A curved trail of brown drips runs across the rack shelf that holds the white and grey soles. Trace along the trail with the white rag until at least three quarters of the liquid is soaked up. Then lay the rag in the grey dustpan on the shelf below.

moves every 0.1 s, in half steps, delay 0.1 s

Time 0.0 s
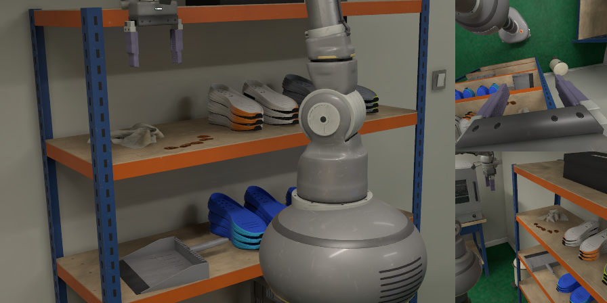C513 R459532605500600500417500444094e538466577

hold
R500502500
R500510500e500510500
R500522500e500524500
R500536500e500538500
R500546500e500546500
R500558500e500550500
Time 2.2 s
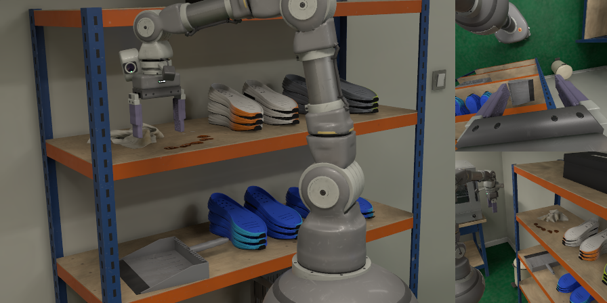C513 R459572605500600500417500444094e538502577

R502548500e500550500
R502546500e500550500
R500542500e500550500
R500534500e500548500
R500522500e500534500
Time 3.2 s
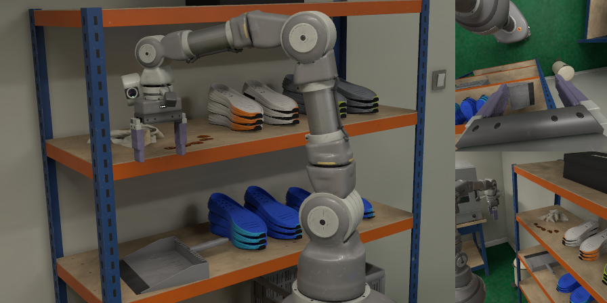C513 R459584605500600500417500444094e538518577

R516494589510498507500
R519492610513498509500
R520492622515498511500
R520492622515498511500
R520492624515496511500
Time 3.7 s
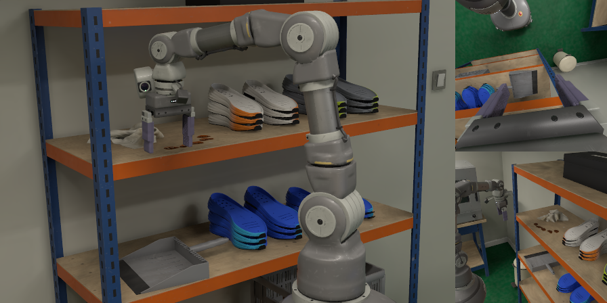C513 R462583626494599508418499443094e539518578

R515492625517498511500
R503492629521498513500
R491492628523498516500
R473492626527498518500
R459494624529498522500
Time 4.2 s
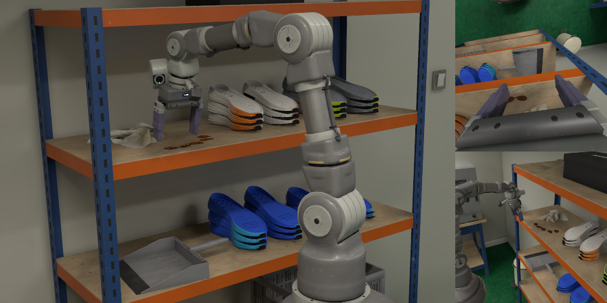C513 R463581656482596523420500441094e535519585

R444494618532500524500
R432494614534500524500
R422494607536500525500
R421494601534500524500
R432494586530500524500
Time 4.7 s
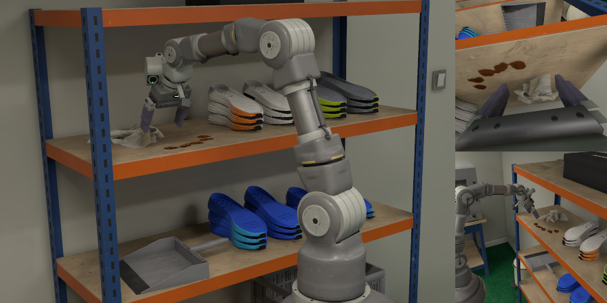C513 R451580679468585543420500441094e528522592

R447494565525500520500
R469496536
R483496515
hold
hold
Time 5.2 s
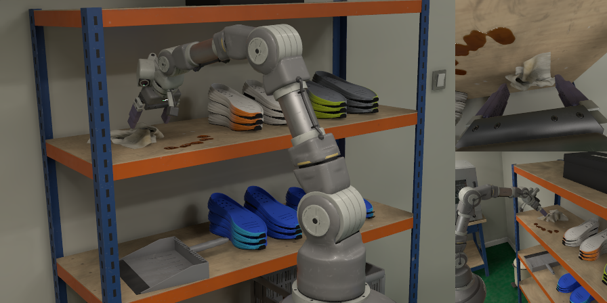C513 R442579690461575553420500441094e523525598

R500500498
R498502502
R487506517502500502500
R471512536504500504500
R454520559506500504500
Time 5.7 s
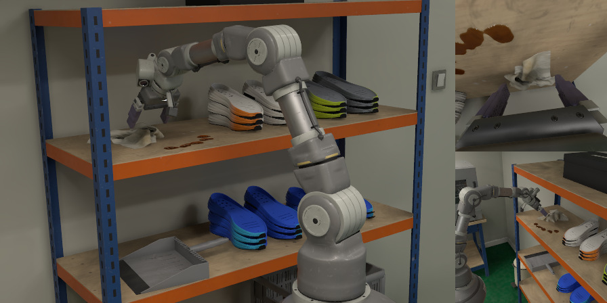C513 R441579692460574554420500441094e522525598

R445526570508500505500
R449530565
R460532553506500504500
R471532540
R476534534
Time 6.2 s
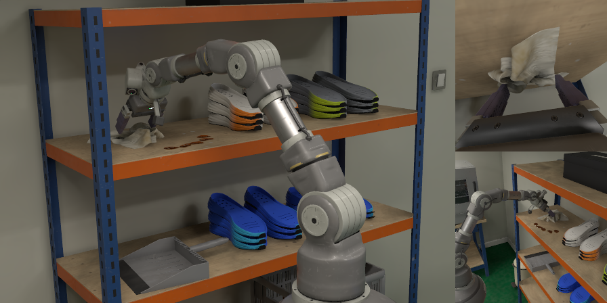C513 R431586705458571557420500441094e512533609

R476536530
R478534527
R487520517
R495508508
hold
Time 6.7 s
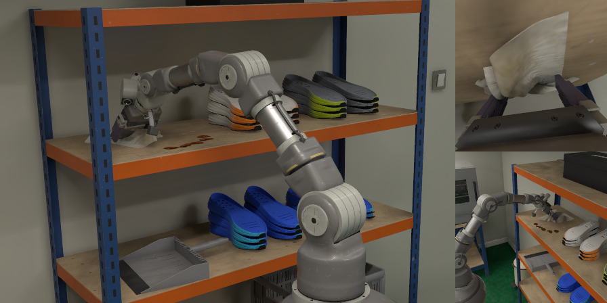C513 R426592711458570557420500441094e507540615

hold
hold
R500500500500500500460
R500500500500500500460
R500500500500500500460
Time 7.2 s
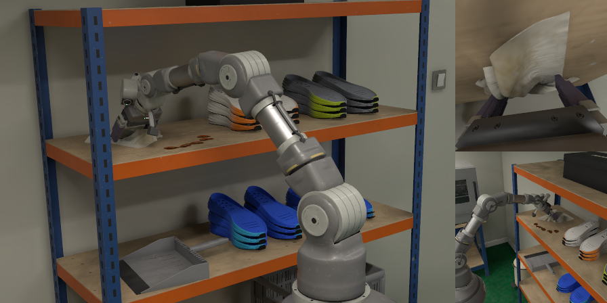C513 R426592711458570557420500441094e507540615

hold
hold
R500500498498500500460
R500500498498500500460
R500500500500500500490
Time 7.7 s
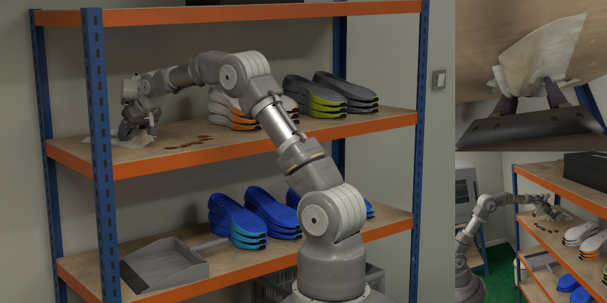C513 R426592711458570557420500441054e507540615

R500500500500500500490
R500500500500500500490
R500500500500500500490
R500500500500500500492
R500500500500500500491
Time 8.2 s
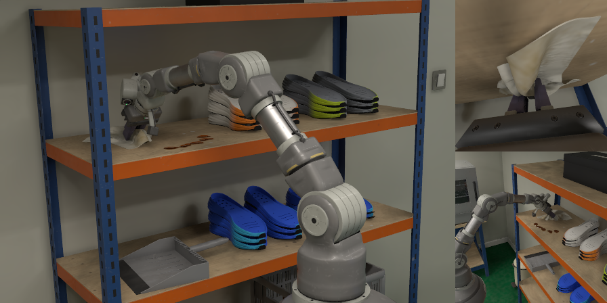C513 R426592711458570557420500441009e507540615

R500500498500500500495
hold
R500500500
hold
hold
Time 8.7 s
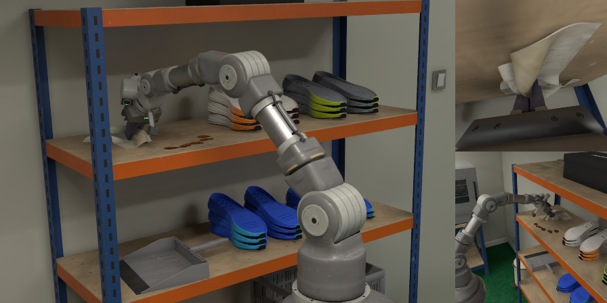C513 R426592711458570557420500441006e507540615

R507488492
R515466481
R535448460496500498500
R556438438492500493500
R578454421483502489500
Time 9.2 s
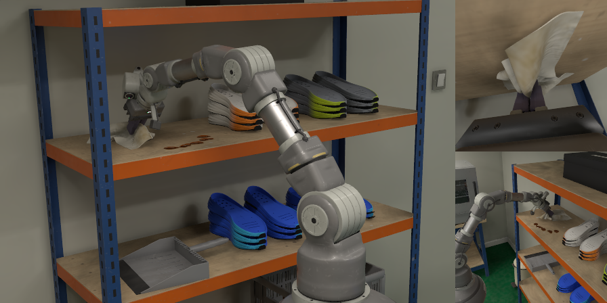C513 R430587707458571557420500441006e509537612

R590474410477504484500
R590498412473504482500
R579514423477504482500
R562528440483502487500
R543538459491502491500
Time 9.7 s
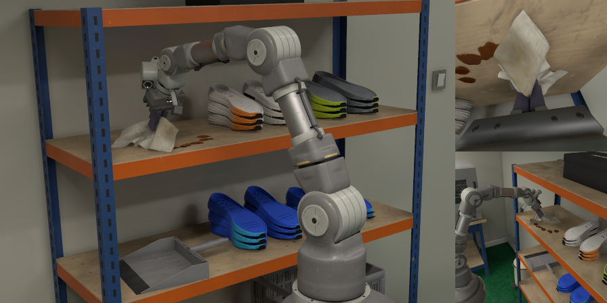C513 R449584688468583545418500443006e524525599

R530546470494502496500
R522546477
R515538485
hold
hold
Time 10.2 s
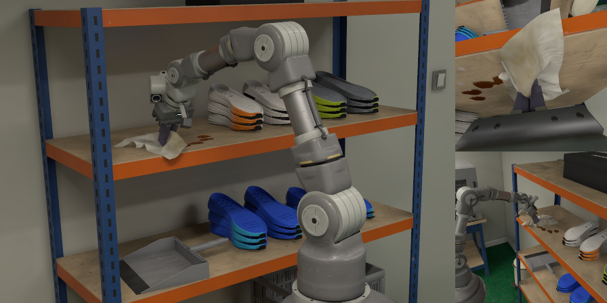C513 R454593683470585544418500443006e526523596

hold
hold
hold
hold
R504502500
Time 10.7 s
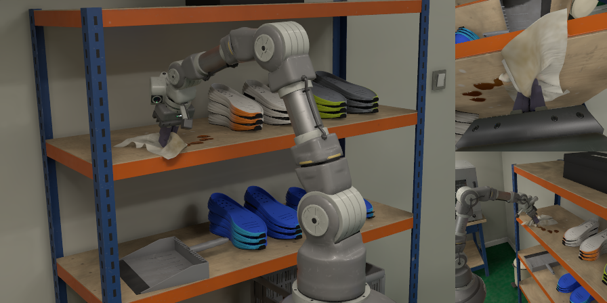C513 R454593683470585544418500443006e526523596

R512502507
R523502516
R531502522
R532504524
R532504524
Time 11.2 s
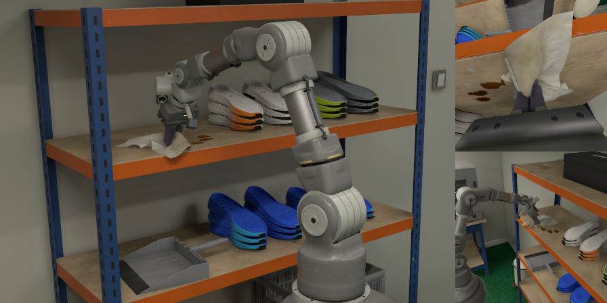C513 R458593686470585544418500443006e527523596

R534504524
R534504526
R534504528
R532504528
R532504530
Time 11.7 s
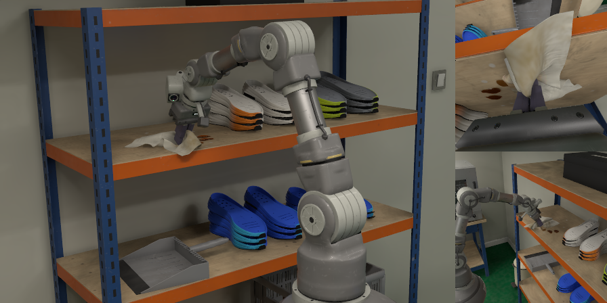C513 R464593691470585544418500443006e529523598

R532504530
R530504532
R528504532
R528504534
R526504536
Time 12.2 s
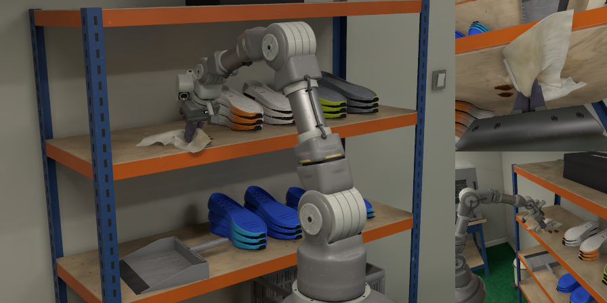C513 R471593698470585543418500443006e531524602

R525506538
R521506538
R521504538502500500500
R519504539
R517504539
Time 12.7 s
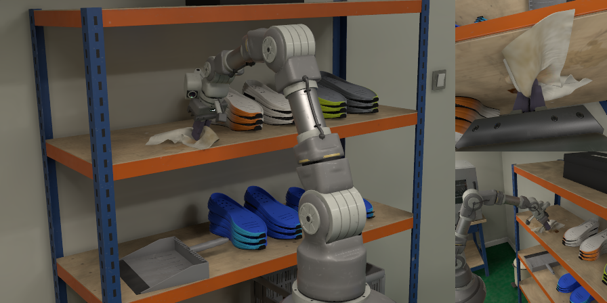C513 R476593705470585544418500443006e531525605

R513504541
R509504543
R501504544
R497504542502500500500
R493506542502500502500
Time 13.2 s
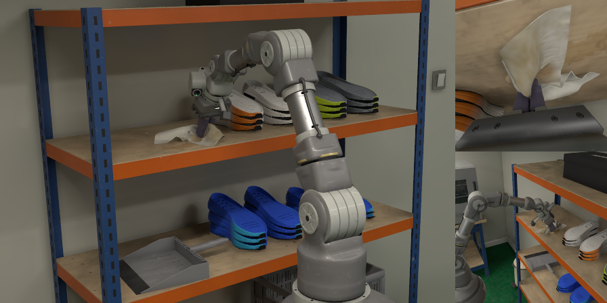C513 R478593713470585544418500443006e530528611

R493504542
R495504540
R500504534
R507504519
R514504503
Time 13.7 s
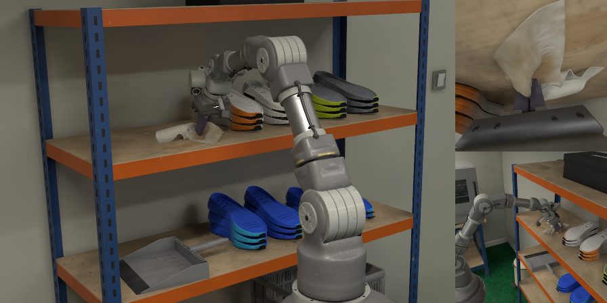C513 R477593721469584545418500443006e528532618

R515504485
R516506473
R515504461498500498500
R511506457
R507504452496500498500
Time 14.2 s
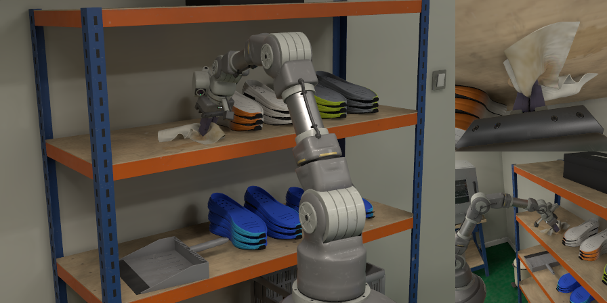C513 R480593717469583545418500443006e531530615

R503504452
R497506454
R491504455
R485504455496500498500
R479504454
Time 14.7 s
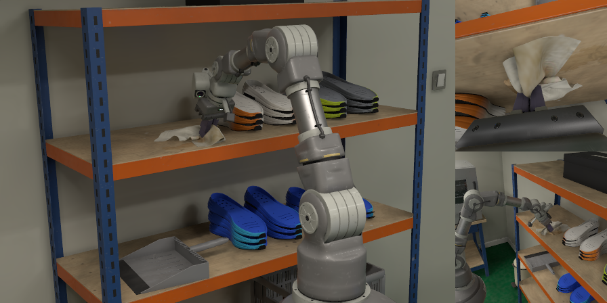C513 R480593707469584545418500443006e533525607

R477506456
R477504458
R475504460
R473504460
R471504462
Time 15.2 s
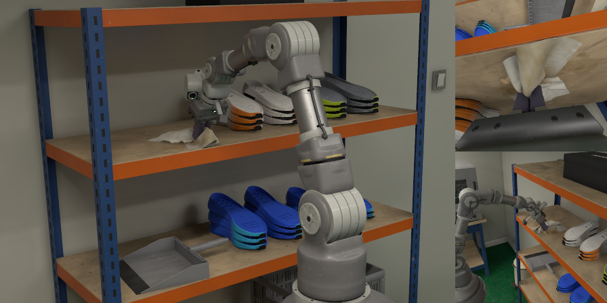C513 R475593699470585544418501443006e533523601

R469504462
R466504464
R466504464
R464504465
R464504467
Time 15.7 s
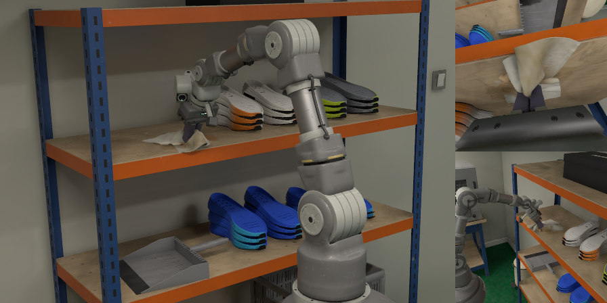C513 R469593691470585544418500443006e532522597

R462504469
R462504471
R462506471
R462506471
R462504471
